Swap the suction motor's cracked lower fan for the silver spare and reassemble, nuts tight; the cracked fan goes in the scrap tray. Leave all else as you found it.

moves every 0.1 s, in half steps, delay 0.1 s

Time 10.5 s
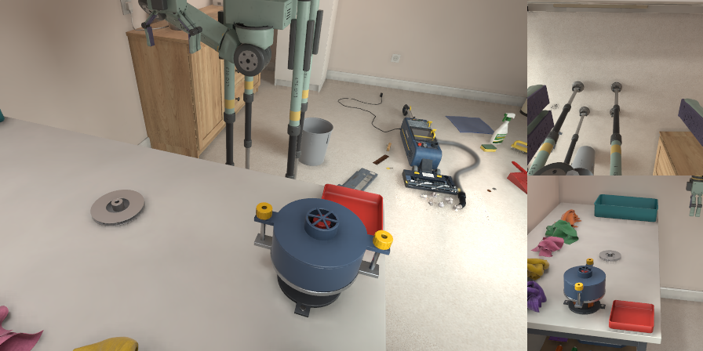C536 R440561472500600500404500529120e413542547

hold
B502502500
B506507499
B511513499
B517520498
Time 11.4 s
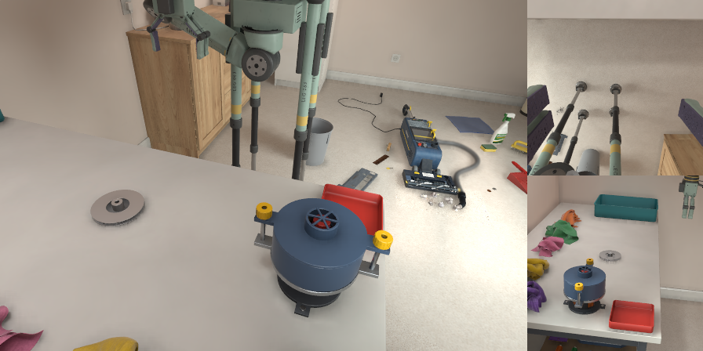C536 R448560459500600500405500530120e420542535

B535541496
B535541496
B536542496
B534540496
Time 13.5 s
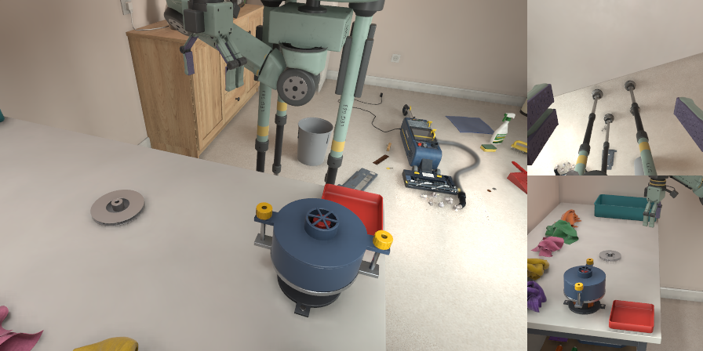C536 R474560413500600500424500565110e448541488

R530510430500614500460e501484436
R532514424500610500460e505482434
R533518422498610499461e511476436
R535520421497612500500e512480434
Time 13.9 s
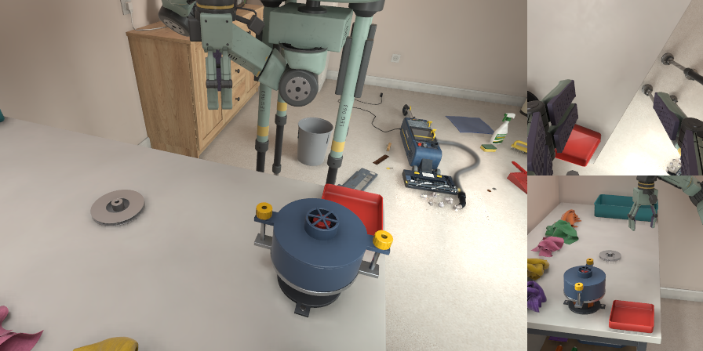C536 R480562399500600501495499600074e448538475

R533520420499614502500e519474434
R534520418499618502500e517486428
R534522418497618500500e513502420
R535524416497618500500e511514416
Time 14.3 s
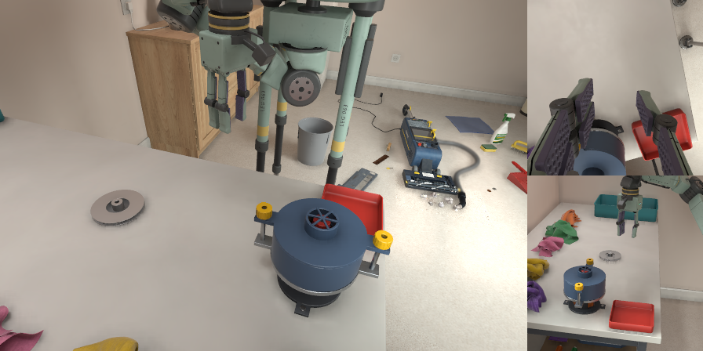C536 R487566382500600501570500571045e452533460

R534524418498616499500e514516418
R535524421498618499500e517516420
R530526427497616500500e522512431
R528524433499618502500e523514437
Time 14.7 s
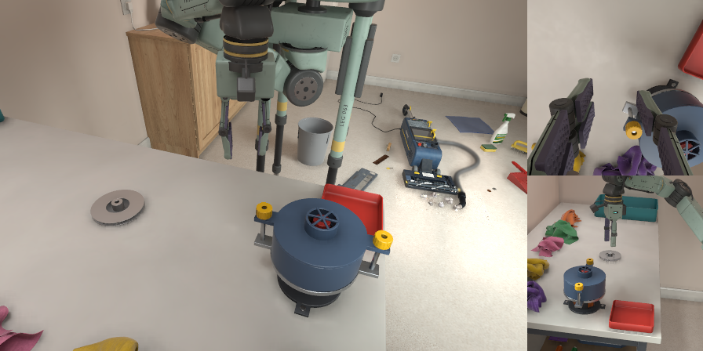C536 R494571365500600501600500494045e455536442

R526522439499618502500e524506448
R522522447497620500500e519510454
R518520456497618500500e518504466
R512518467498616499500e512512471
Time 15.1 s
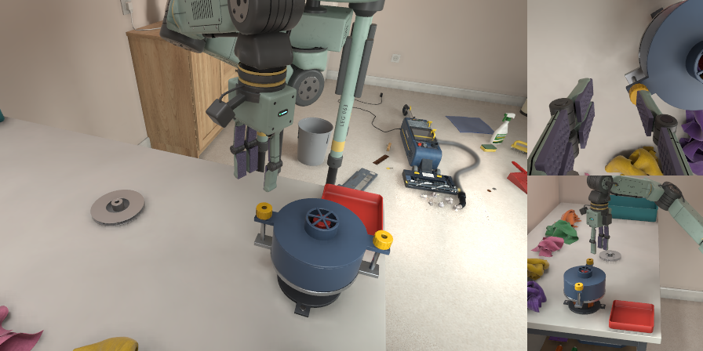C536 R500576352500600500561500421045e460537430

R509514474500618500500e512502481
R506512485500602500500e507502488
R504508491499582502500e502508491
R502506497500552500500e496512495
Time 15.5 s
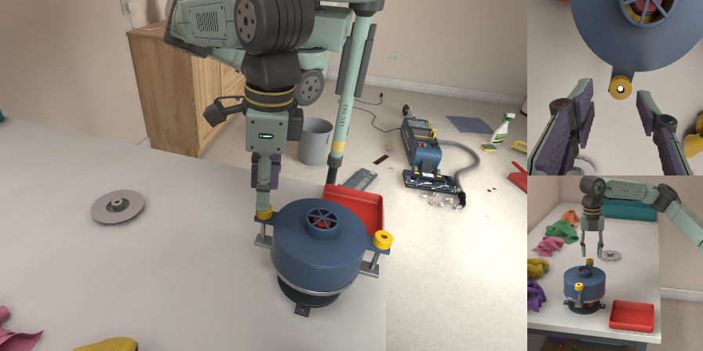C536 R502579347500600500486500401045e463538425

R500502497500522500500
hold
R500500500
R500500500500500500496
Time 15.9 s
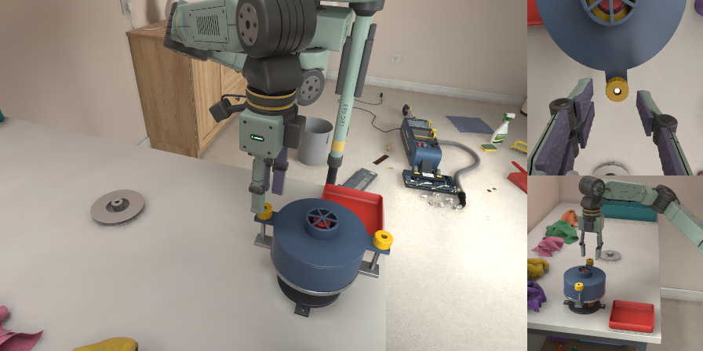C536 R502580346500600500463500407045e463539424

R500490500500504500500
R500480500500512500500
R501496498500518500500
R501522496500524500500
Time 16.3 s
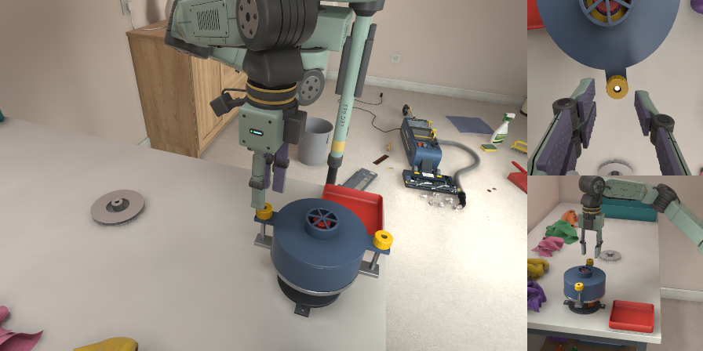C536 R502577346500600500458500409041e463538424

R501540496500522500500
R498538499500518500500
R500524500
R500510500500504500500
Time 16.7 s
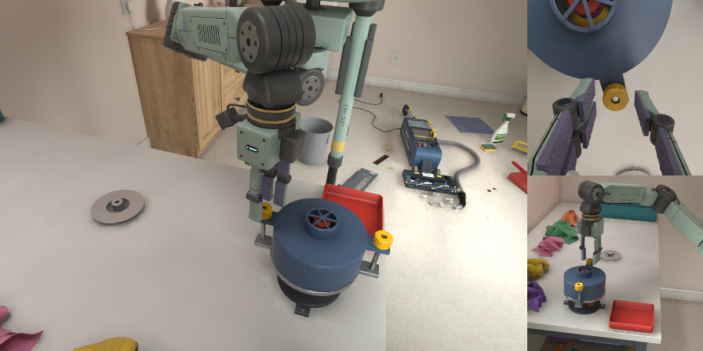C536 R502585345500600500445500416041e463539425

hold
hold
R500500500500500500491
R500502500500500500474
hold
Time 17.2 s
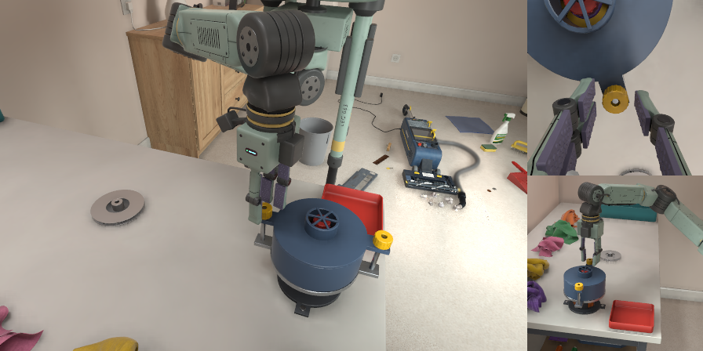C536 R503585345500600500445500417040e462540425

hold
hold
hold
hold
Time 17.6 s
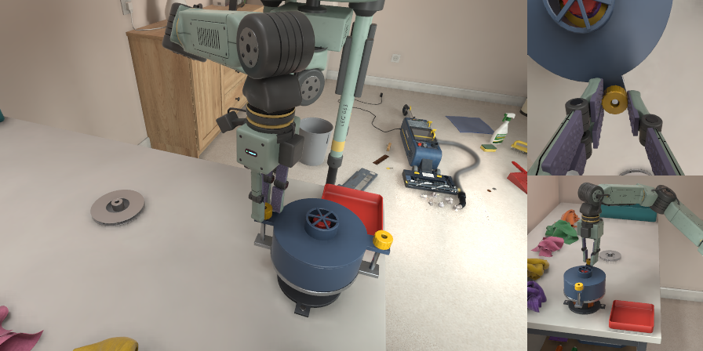C536 R503585345500600500445500417024e462540425

hold
hold
R500500500500494500500
R500500500500458500500
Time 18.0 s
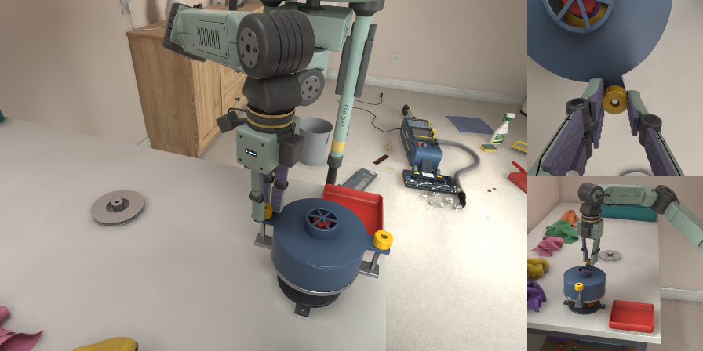C536 R503585345500600500445500417023e462540425

R502500501500418500500
R502500501500392500500
R502498501500382500500e491536488
R502498501500376500500
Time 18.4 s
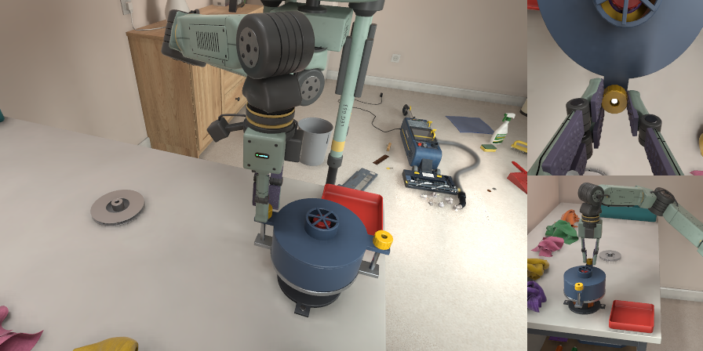C536 R502585345500600500489500401023e461543423

R502498501500378500500
R502498501500376500500
R502498501500376500500e498510496
R502498501500374500500e498504499
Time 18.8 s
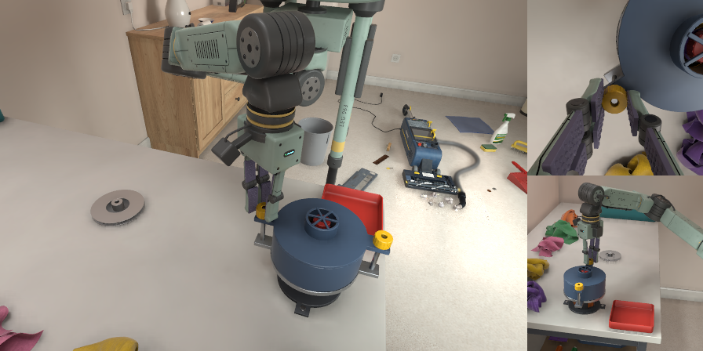C536 R503585345500600500570500428023e460550421

R502498501500376500500
R499498502500378500500e500494503
R499498502500376500500
R499498502500378500500e500504497
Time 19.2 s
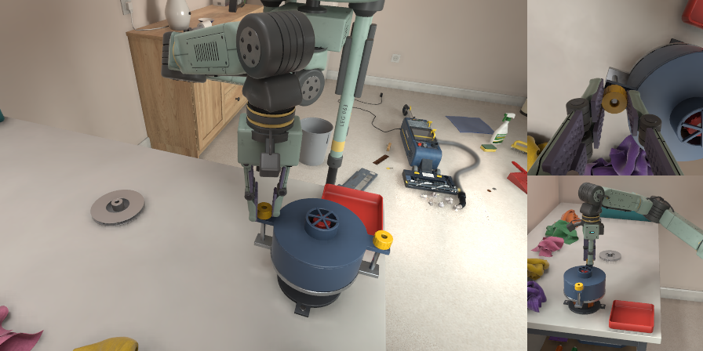C536 R503585345500600499600500510023e460550421

R500498500500380500500e502496501
R500498500500378500500
R500498500500376500500e502496501
R500498500500376500500e502492501
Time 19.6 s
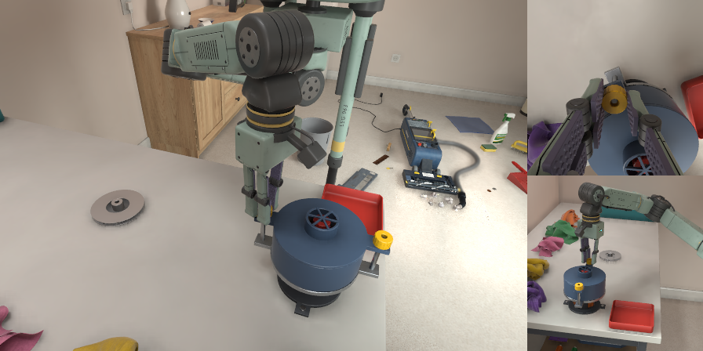C536 R503585345500600500556500583023e460551421

R498498499499378502500
R498498499499376502500e501500498
R498498499500378500500e502496501
R501498498500378500500
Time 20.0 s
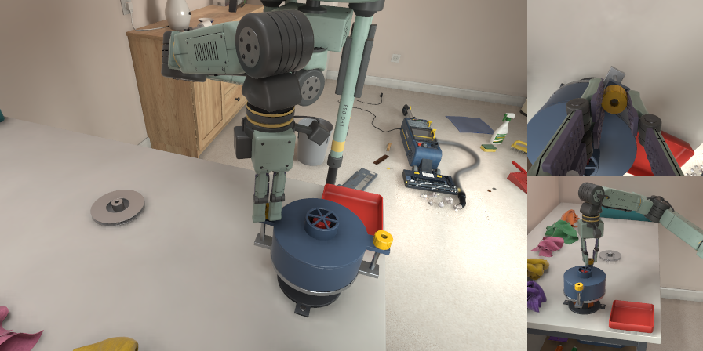C536 R503585346500600500470500596023e460551421

R501498498499378502500e500498500
R501498498500378500500e502496501
R501498498500380500500
R501498498500382500500
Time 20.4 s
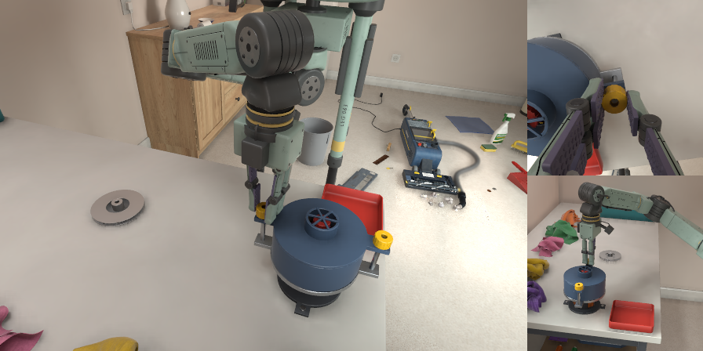C536 R502585346500600500408500539023e460550421

R501498498500400500500
R501498498500436500500
hold
hold
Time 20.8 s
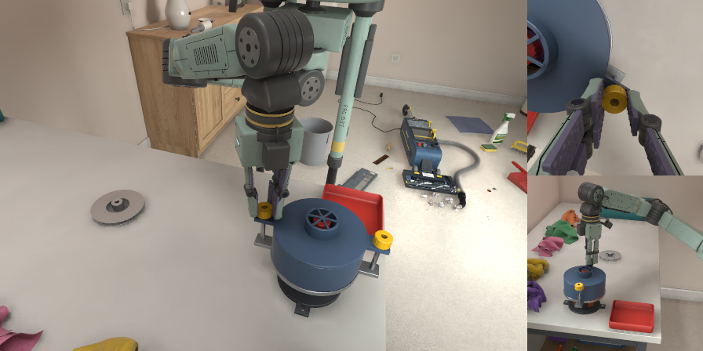C536 R502585345500600500404500471023e460554419

hold
R503498500498542499510
R503498500498586499500
R501498498500614500500
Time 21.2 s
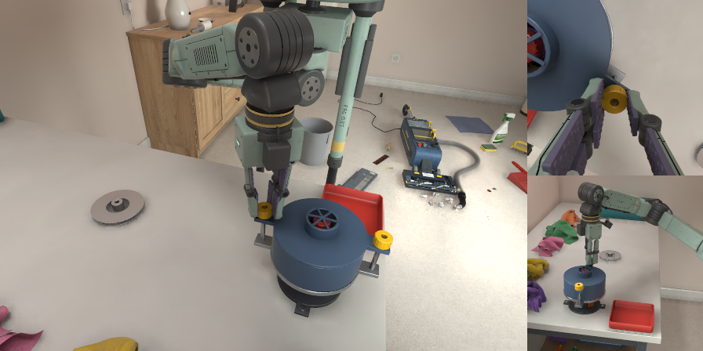C536 R502585345500600500402500478024e460554419

R500500500500620500500
R499502502500624500500
R499500502500626500500
R500500500500626500500e508464513
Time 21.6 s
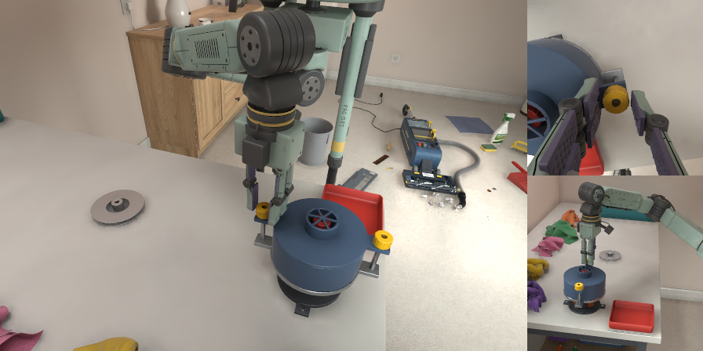C536 R503585345500600500419500559033e460549421

R500500500500626500500
R500500500500626500500
R500498500498624499500e502488504
R500500500498624499500
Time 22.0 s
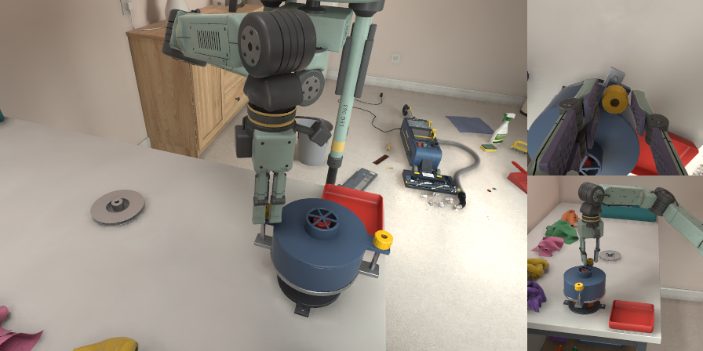C536 R503585345499600500496500600033e462542424

R500500500500626500500e499500502
R500500500500626500500e500500500
R500500500501626498500e498508499
R500500500500624500500e499502502
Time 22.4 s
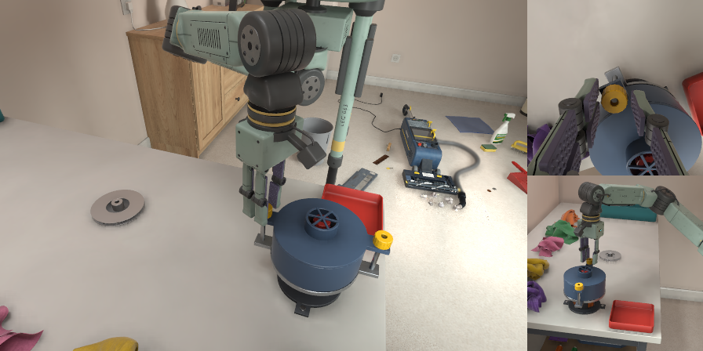C536 R503585345500600500576500565033e462541424

R500500500500626500500e498504499
R500500500500624500500e500500500
R500500500500626500500e500496503
R500500500500624500500e500498500
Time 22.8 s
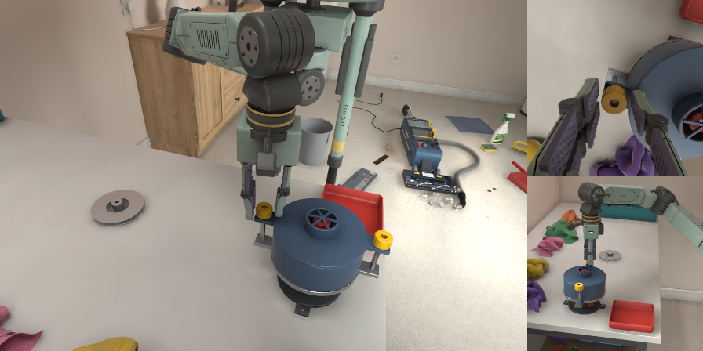C536 R503585345500600500598500481033e462542424

R500500500500624500500e500498500
R500500500500624500500e500502500
R500498500500624500500e502498501
R500500500500618500500e498506499
